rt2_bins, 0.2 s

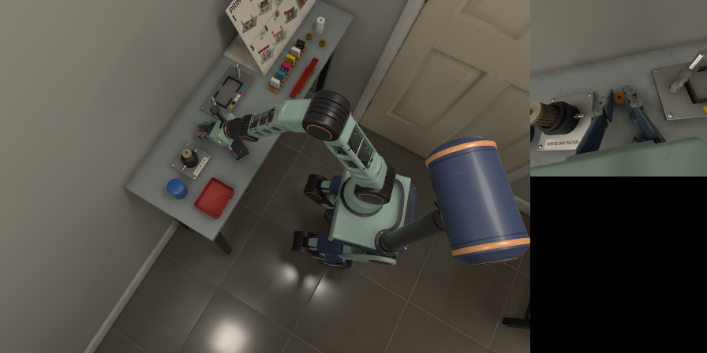R 638 -92 24, 72 -11 -68, -15 -99 0, 21. Base. Camera 264 400 1252, 8 -30 -95, -96 -27 0

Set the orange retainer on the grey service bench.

0 128 128 129 128 128 128 226 128 128 128
